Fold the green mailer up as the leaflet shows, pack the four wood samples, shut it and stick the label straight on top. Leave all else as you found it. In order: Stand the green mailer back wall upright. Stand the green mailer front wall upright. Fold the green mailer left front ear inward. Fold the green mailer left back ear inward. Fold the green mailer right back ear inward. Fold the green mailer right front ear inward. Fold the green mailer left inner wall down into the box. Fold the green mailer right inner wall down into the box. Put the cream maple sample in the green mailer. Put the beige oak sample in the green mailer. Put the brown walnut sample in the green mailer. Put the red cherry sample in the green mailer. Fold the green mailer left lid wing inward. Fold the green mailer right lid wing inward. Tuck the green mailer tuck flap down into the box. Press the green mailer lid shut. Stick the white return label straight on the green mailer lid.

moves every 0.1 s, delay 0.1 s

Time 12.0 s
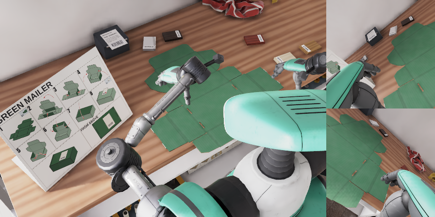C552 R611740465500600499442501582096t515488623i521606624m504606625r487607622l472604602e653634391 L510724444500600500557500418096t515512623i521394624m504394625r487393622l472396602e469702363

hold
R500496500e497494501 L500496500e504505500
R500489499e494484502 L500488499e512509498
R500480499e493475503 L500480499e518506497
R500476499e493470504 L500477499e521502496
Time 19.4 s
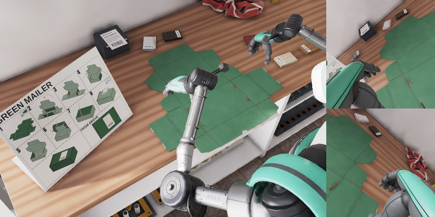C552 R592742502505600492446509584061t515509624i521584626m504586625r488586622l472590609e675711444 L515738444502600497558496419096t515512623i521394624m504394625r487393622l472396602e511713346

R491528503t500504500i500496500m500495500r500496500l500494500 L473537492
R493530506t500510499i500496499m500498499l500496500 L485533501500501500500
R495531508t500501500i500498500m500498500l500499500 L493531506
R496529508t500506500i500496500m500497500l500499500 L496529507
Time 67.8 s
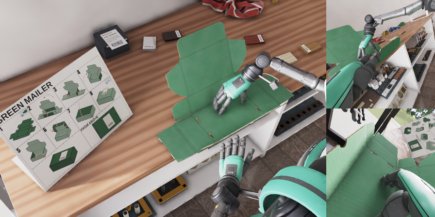C552 R563765459497600501411498454096t514490624i521601626m504600624r487602621l473600605e657725434 L563762389536586535496539408030t556396574i527357597m504347602r483357600l460377585e510702278

Lr500500499
hold
hold
hold
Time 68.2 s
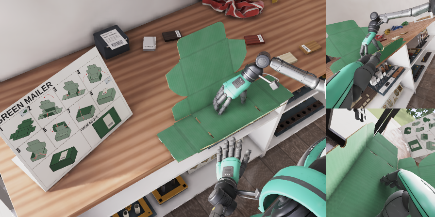C552 R563765459497600501411498454096t514490624i521601626m504600624r487602621l473600605e657725434 L562761387539585534499537407030t556396574i527357597m504347602r483355598l460377585e509700277

L498501503
L498502503
L498502503
hold
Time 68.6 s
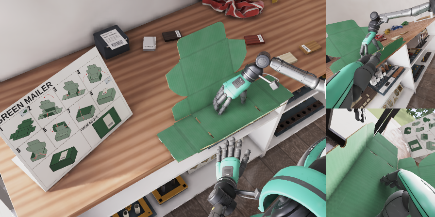C552 R563765459497600501411498454096t514490624i521601626m504600624r487602621l473600605e657725434 L562762388539586534499537407030t556396574i527357597m504347602r483355597l460377585e509700277

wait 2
Lt507505503i499503504m500501501
Lt521527517i497513513m500510509r500504505l500501501
Lt517556535i496521519m500522517r502512511l502502503
Lt488582545i495528521m500536520r504528520l506509510
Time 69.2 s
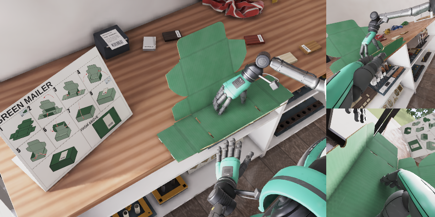C552 R563765459497600501411498454096t514490624i521601626m504600624r487602621l473600605e657725434 L562762388539586534499537407037t570410584i525364605m504353608r483357600l460378585e509700277

Lt443590533i497520513m500534514r504524516l510516516
Lt447563516i498517509r503524512l509517514
Lt462534500m500511502r501514506l506511508
Lt487513497l502503503
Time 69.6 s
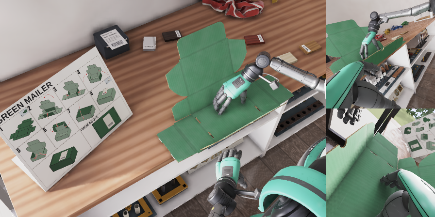C552 R563765459497600501411498454096t514490624i521601626m504600624r487602621l473600605e657725434 L562762388539586534499537407096t525505625i521391623m504390625r487388620l471394601e509700277

Lt493505498
Ll501500500
Ll501500500
hold
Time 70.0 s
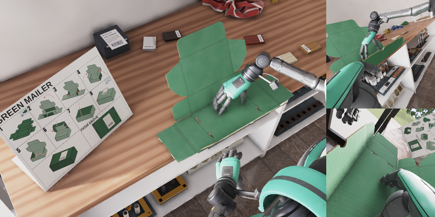C552 R563765459497600501411498454096t514490624i521601626m504600624r487602621l473600605e657725434 L562762388539586534499537407096t515512623i521394624m504393626r487393622l472396602e509700277

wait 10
Le502502499
Le506506496
Le508508494
Le510509493
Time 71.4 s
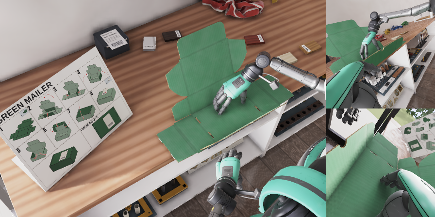C552 R563765459497600501411498454096t514490624i521601626m504600624r487602621l473600605e657725434 L562761388539586534499537407096t515512623i521394624m504393626r487393622l472396602e510701276

Le511510493
L500501502e512511493
L500501502499500500500e509508495
Le504503498
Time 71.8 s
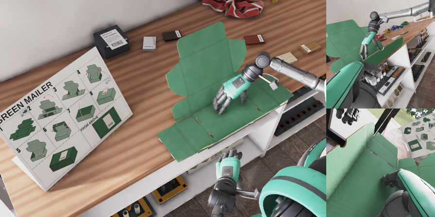C552 R563765459497600501411498454096t514490624i521601626m504600624r487602621l473600605e657725434 L562762388539585534499537407096t515512623i521394624m504393626r487393622l472396602e514705273

hold
hold
hold
hold
L486498503494497490500t500495502i500504501m500502500r500501500
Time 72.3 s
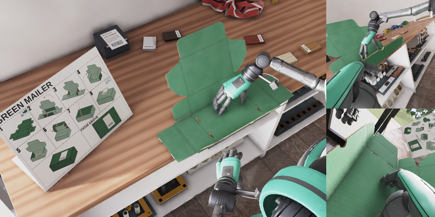C552 R563765459497600501411498454096t514490624i521601626m504600624r487602621l473600605e657725434 L562762388539586533499536407096t515512623i521394624m504393626r487393622l472396602e515706273

L473495504489493481500t500493502i500507502m500506500r500505500l500503502
L467494505487491478500i500506501m500505500e480475509
L469495504487491478500t500495500i500505500m500504499r500505500
L469494504487491478500t500497500m500504500r500504500l500503502
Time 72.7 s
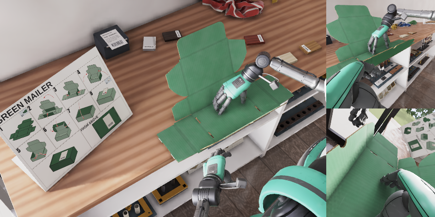C552 R563765459497600501411498454096t514490624i521601626m504600624r487602621l473600605e657725434 L553759388557578526515520403091t515506625i521401626m504398626r487398622l472398604e509699276

L470494504487491477500t500499500i500499500m499500500r500504500l500504502
L479495504491493483500t500490501i500505501m500503500
L491498503496497493500t500499500i500501500
Lm500503500
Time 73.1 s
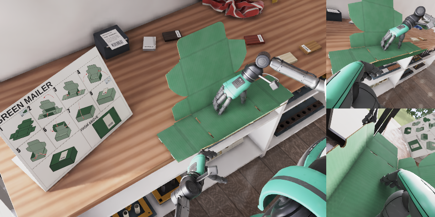C552 R563765459497600501411498454096t514490624i521601626m504600624r487602621l473600605e657725434 L543757389574564522529500404082t515499625i521405626m504401625r487402622l472402606e507696277

hold
L499501503t500500499i500501500m500502500r500501500l500499500
L496501508500499500500t500497500m500501500r500503500l500502501
L493500514500497499500t500499500i500501500m500501500r500501500l500499500
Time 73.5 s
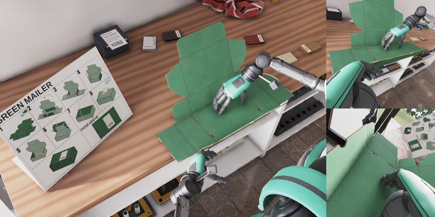C552 R563765459497600501411498454096t514490624i521601626m504600624r487602621l473600605e657725434 L543757389573564522529500404082t515501624i521404625m504404625r487403622l472402606e507696277

L491500518499496499500t500498500r500505500l500504502
L491501519499496500500t500492500i500503500m500503500r500506500l500505502
L491501520500497500500t500496500m500504500r500503500l500503501
L492501520500497500500t500496500i500505500m500505500r500505500l500504501
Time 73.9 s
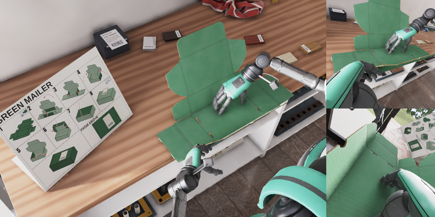C552 R563765459497600501411498454096t514490624i521601626m504600624r487602621l473600605e657725434 L540757396572564525533500406075t515496624i521407626m504406625r487409622l472407608e506698281

L493500521500497499500t500497500i500504500m500505500r500505500l500504501
L494500522500497498500t500496500i500504500m500505500l500505501
L494500523501497498500t500496500i500504500m500505500r500504500l500504501
L495501522i500504500m500505500r500503500
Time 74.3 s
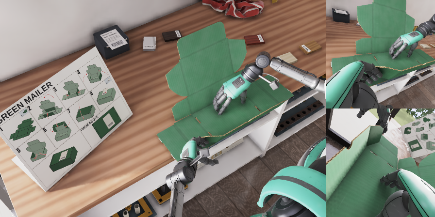C552 R563765459497600501411498454096t514490624i521601626m504600624r487602621l473600605e657725434 L537756404573562529537499407065t515492624i521413626m504412625r488413622l472412609e505702286

L496501516500499499500t500497500i500501500m500501500
Lt500490500i500503500m500502500
Lt500483498i500507499m500504499
Lt500502500i500500499m500502500
